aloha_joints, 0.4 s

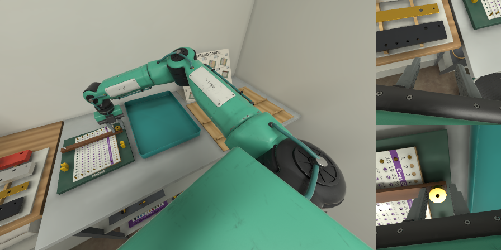R joints 100 13 -114 71 -73 73 60, 689 -45 855, -1 -1 -100, -12 -99 1, 37. L joints 64 101 -70 126 -81 45 -13, 466 434 932, 51 -35 -79, -57 -82 0, 60. Torso joints 553. Base. Head -39 46. Camera 115 -48 1344, 53 -44 -72, -63 -77 0
[1.110, 1.771, -1.215, 2.203, -1.420, 0.787, -0.223, 0.55, 1.737, 0.219, -1.996, 1.231, -1.277, 1.273, 1.056, 0.34, 0.553, 0.000, 0.000, 0.000, -0.686, 0.809]

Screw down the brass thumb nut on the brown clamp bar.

[1.108, 1.768, -1.217, 2.202, -1.423, 0.785, -0.222, 0.55, 1.704, 0.232, -1.939, 1.231, -1.327, 1.305, 0.150, 0.34, 0.554, 0.000, 0.000, -0.001, -0.686, 0.809]
